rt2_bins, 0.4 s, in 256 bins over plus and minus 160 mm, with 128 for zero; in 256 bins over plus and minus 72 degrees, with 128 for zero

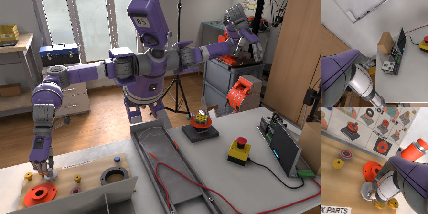R 467 -606 52, 1 0 -100, 91 -41 1, 5, tips 15 33 124, 16 62 126, 7 44 69, -10 40 61. L 380 372 335, 0 0 -100, -94 -34 0, 96, tips 15 12 123, 21 -106 124, 4 -106 125, -13 -107 122. Base. Camera 1212 -469 688, -79 35 -50, 41 91 -1

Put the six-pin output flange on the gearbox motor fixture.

0 128 128 139 128 128 128 255 128 128 128 128 128 128 128 128 126 128 129 125 128 128 128 128 128 128 0 128 128 128 128 128 128 128 128 128 128 128 128 128 128 128
